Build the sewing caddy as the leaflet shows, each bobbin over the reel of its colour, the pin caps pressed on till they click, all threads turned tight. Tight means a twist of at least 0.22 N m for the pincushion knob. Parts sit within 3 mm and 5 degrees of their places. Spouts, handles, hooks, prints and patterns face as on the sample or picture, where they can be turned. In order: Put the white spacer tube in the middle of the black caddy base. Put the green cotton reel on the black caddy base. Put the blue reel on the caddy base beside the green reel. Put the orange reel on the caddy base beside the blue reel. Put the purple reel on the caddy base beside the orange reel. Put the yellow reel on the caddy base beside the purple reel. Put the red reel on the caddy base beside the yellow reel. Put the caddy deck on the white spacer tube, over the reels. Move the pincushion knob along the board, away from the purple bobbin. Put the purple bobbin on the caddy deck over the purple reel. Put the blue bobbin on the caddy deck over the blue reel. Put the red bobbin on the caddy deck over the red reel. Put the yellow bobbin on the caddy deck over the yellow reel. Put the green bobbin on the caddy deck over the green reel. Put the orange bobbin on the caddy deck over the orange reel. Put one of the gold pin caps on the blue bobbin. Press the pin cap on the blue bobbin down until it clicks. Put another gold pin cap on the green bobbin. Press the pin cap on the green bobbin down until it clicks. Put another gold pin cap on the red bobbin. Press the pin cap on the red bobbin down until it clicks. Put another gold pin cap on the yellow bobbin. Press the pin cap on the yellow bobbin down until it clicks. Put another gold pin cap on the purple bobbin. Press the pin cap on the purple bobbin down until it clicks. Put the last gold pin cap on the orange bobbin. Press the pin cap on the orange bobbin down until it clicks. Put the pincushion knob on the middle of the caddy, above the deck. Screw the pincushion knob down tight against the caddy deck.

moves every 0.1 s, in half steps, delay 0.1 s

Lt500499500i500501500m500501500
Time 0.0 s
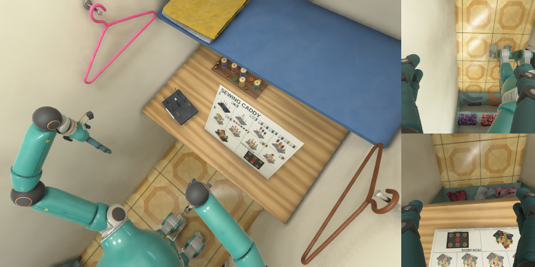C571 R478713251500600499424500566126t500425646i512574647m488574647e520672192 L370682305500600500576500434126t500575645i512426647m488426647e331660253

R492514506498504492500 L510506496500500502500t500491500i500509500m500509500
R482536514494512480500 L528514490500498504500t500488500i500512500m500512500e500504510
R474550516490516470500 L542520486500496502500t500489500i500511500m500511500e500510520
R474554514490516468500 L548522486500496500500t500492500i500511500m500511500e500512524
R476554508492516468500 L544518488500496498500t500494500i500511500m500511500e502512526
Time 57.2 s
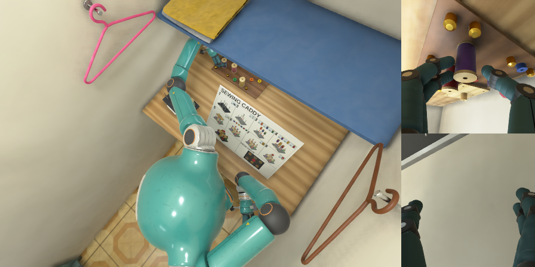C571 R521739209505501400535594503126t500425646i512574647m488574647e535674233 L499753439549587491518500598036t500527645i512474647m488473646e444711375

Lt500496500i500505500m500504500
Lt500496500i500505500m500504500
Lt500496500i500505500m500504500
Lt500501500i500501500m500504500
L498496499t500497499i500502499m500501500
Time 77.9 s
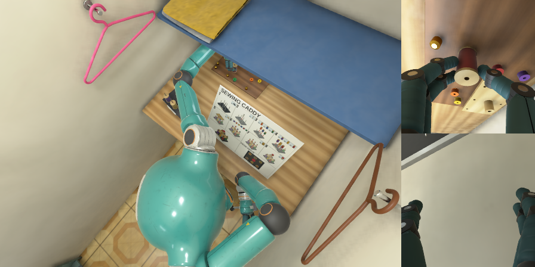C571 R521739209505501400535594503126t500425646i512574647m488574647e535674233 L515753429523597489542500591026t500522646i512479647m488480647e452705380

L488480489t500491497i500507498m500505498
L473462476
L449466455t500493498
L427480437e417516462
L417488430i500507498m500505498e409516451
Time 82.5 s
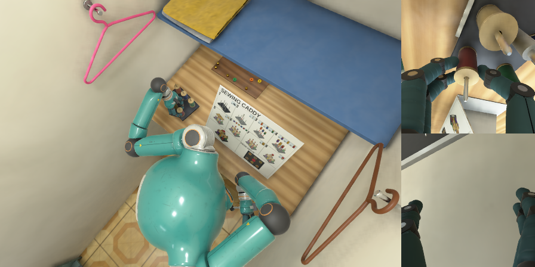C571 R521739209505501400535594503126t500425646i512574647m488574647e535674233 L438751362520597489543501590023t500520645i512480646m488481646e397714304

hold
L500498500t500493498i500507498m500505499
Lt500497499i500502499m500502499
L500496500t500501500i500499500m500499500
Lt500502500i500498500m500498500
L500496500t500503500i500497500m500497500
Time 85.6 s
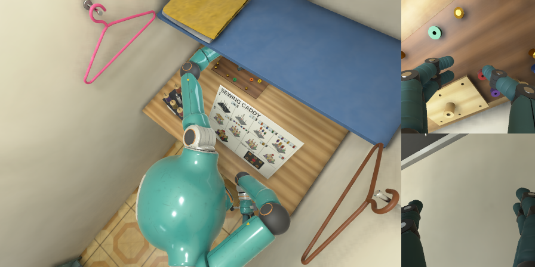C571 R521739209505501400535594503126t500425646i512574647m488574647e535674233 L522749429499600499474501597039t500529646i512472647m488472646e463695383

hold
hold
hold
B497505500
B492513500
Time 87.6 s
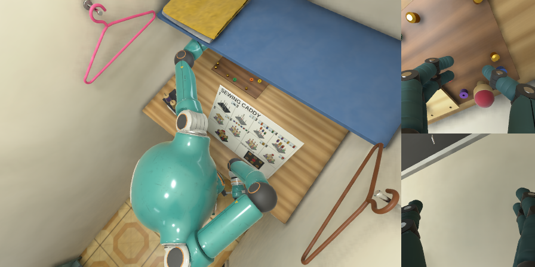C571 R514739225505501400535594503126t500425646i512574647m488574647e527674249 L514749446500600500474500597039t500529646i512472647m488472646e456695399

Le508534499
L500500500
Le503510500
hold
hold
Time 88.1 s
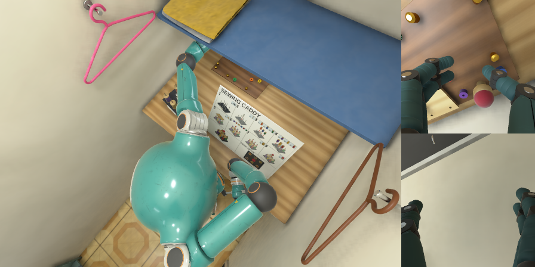C571 R514739225505501400535594503126t500425646i512574647m488574647e527674249 L514749446500600500474500597039t500529646i512472647m488472646e457700399

hold
hold
L528490488500488500500
L554480475500474500500t500496499i500503499m500503499
L573476465500468500500t500498500i500502500m500502500
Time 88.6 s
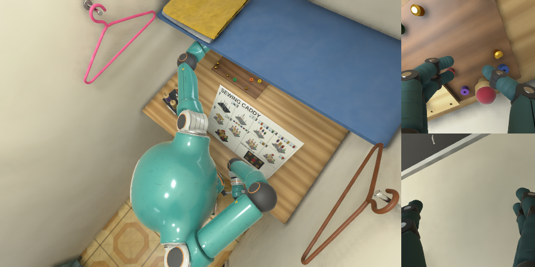C571 R514739225505501400535594503126t500425646i512574647m488574647e527674249 L518747444500600500468501595039t500529646i512472647m488472646e458700399

L578480462500464500500t500496499i500503499m500503499
L582486460500464500500t500501500i500500501m500500501
L583494458500464500500e557492498
L582506462500462500500e561494496
L581516468498464499500e561494494
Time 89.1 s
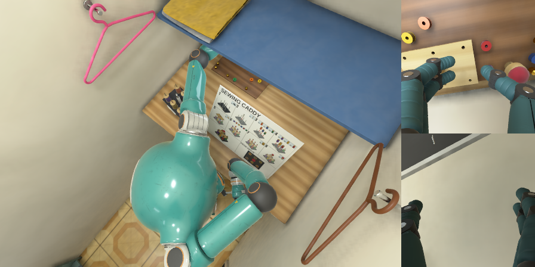C571 R514739225505501400535594503126t500425646i512574647m488574647e527674249 L537744434499600500441500581036t500527645i512474647m488474647e473697400

L566520475498470499500e552502492
L549516483501478498500e536502494
L526510491501488498500
L508504499
hold
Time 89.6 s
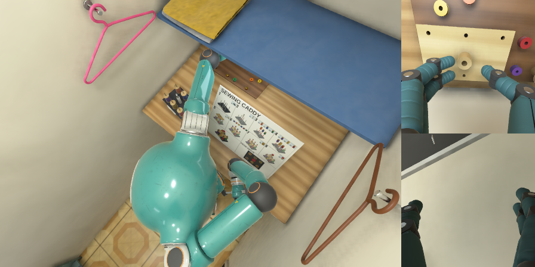C571 R514739225505501400535594503126t500425646i512574647m488574647e527674249 L553748428500600500423500564036t500527645i512474647m488474647e485696399

hold
L501518498t500497501i500505500m500505500
L502536497t500496501i500506500m500506500
L504540498t500495500i500506499m500506499
L503532500t500494500i500506500m500506500
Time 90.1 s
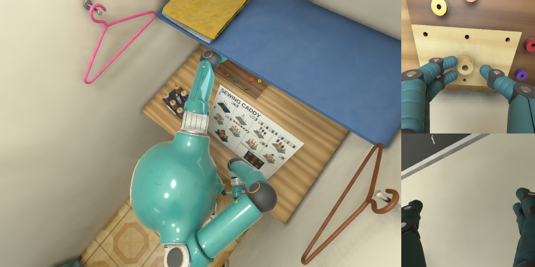C571 R514739225505501400535594503126t500425646i512574647m488574647e527674249 L553753428500600500423500564029t500524646i512478647m488478647e485698399

L500518500t500494500i500506500m500505500
Lt500495500i500505500m500505500
Lt500494500i500506500m500506500
Lt500499500i500501500m500506500
Lt500495498i500504498m500503498
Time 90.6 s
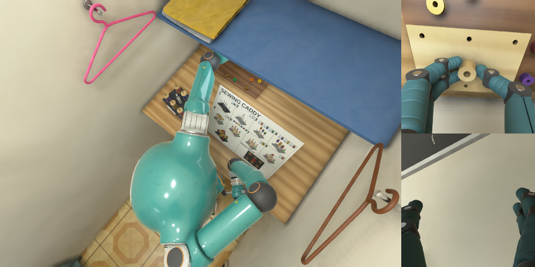C571 R514739225505501400535594503126t500425646i512574647m488574647e527674249 L554756428500600500423500564017t500518646i512484647m488484647e485700398

Lt500487494i500510496m500509496
L498498499t500483493i500512495m500510495
L486480495m500511496
L468466487i500513495
L440474475499502502500m500512495
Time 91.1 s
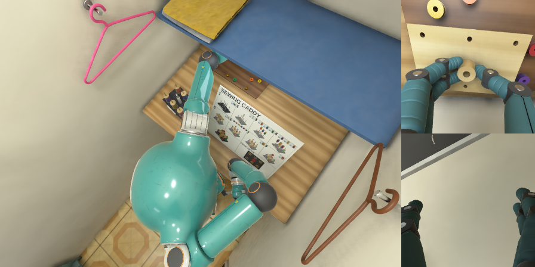C571 R514739225505501400535594503126t500425646i512574647m488574647e527674249 L552754427500600500423500564014t500516645i512485647m488485646e484699399

L414488467499504502500t500483493i500514495m500513495e409522505
L401496463t500481492i500515494m500514494
L400498462500502500500t500479490i500517493m500516493e391518492
L401498463e396500488
L400498462499504502500e396498481
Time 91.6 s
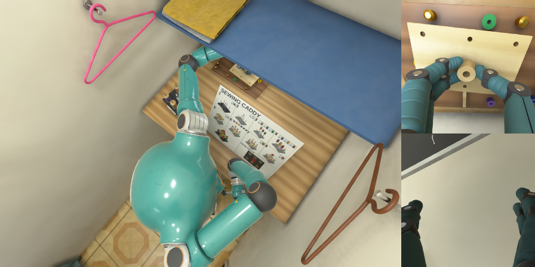C571 R514739225505501400535594503126t500425646i512574647m488574647e527674249 L527751418500600501425500566014t500516645i512485647m488486646e459703399

L401498460e398486478
L403496461497504500500e402484469
L403492461
L404490460499502502500
L405480461499504502500
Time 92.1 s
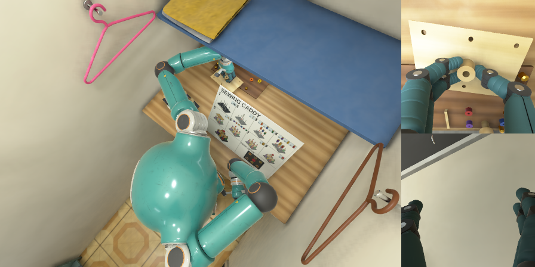C571 R514739225505501400535594503126t500425646i512574647m488574647e527675249 L500749407500600501427500568013t500516645i512485647m488486646e431701391

L405478461
L408470460
L411462460500502500500
L415452460500504500500
L421446459497504500500
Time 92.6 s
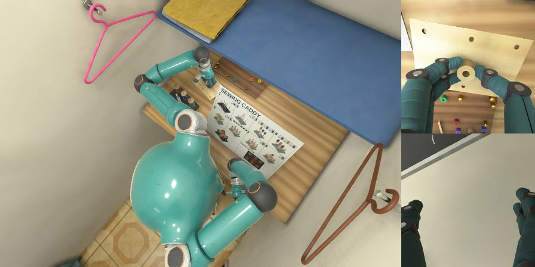C571 R514739225505501400535594503126t500425646i512574647m488574647e527674249 L475740396500600501429500570013t500516645i512485647m488486646e408699375

L420446461
L416452463499502502500
L411462467499504502500
L407470469
L405480472500502500500
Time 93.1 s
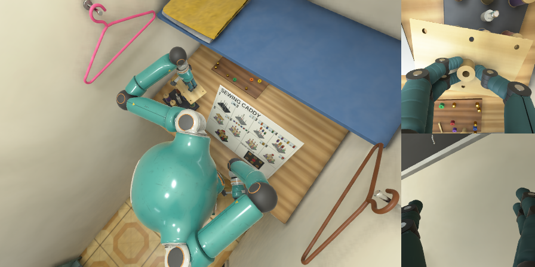C571 R514739225505501400535594503126t500425646i512574647m488574647e527674249 L452727386500600500431500572013t500516645i512485647m488486646e393694353

L410492476500502500500
L437510483500502500500e489526439
L467522492499502502500
L487518498
hold
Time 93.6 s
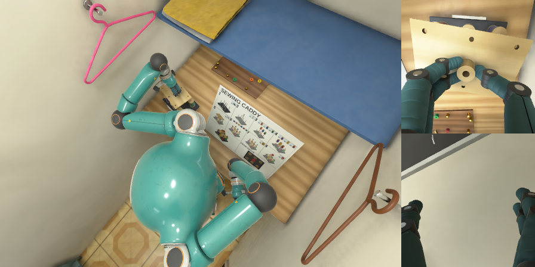C571 R514739225505501400535594503126t500425646i512574647m488574647e527674249 L435728381500600500432500573013t500516645i512485647m488486646e387698332

hold
hold
L504502501496488499500
L506502502494478498500
L503502502495484497500
hold
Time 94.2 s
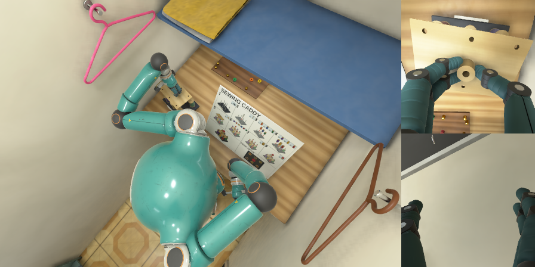C571 R514739225505501400535594503126t500425646i512574647m488574647e527674249 L435729381501600497426502568013t500516645i512485647m488486646e387698333

hold
hold
L501500498
L501504498
L501508498t500481491i500518492m500515494
L500510500
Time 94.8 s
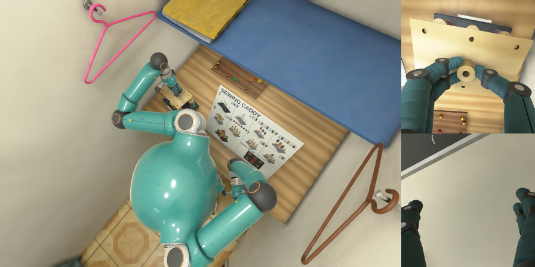C571 R514739225505501400535594503126t500425646i512574647m488574647e527674249 L435729381502600497425504566013t500516645i512485647m488486646e387699333

L500510500
L500510500
L500510500
L500510500
L500510500
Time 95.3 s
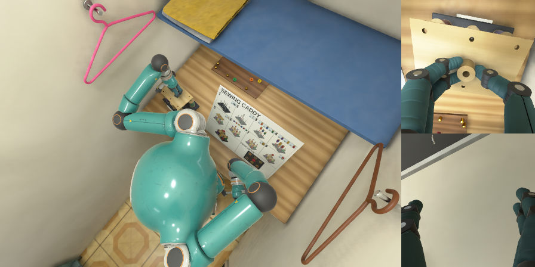C571 R514739225505501400535594503126t500425646i512574647m488574647e527674249 L435732381502600496425504566013t500516645i512485646m488486646e387701332

L500510500
L500510500
L500510500
L500510500
L500510500
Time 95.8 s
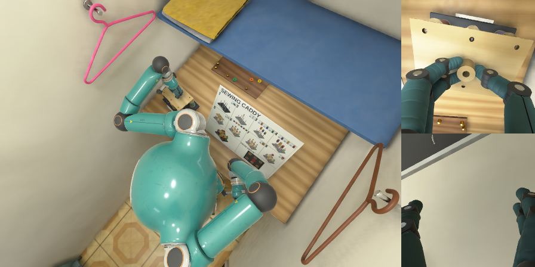C571 R514739225505501400535594503126t500425646i512574647m488574647e527674249 L435735381502600496425504566013t500516645i512485646m488486646e387703331

L500510500
L500512500
L501512498
L500510500
L500510500
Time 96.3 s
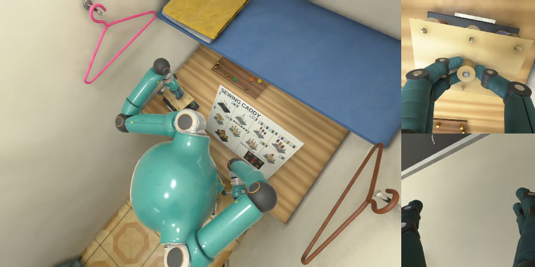C571 R514739225505501400535594503126t500425646i512574647m488574647e527674249 L435738381502600496425504566013t500516645i512485646m488486646e388705330

L500510500
L500510500e498490496
L500510500e496480495
L500508500e498488496
Le500498497
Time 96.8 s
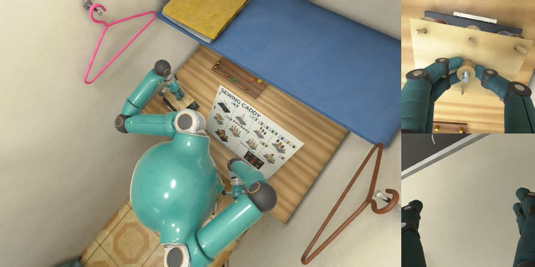C571 R514739225505501400535594503126t500425646i512574647m488574647e527674249 L435741381502600496425504566013t500516645i512485646m488486646e387704329

hold
hold
L500500500t500485494i500514494m500511496
L500498500t500495498i500505498m500504499
Lt500501500i500499500m500499500
L500496500t500502500i500498500m500498500
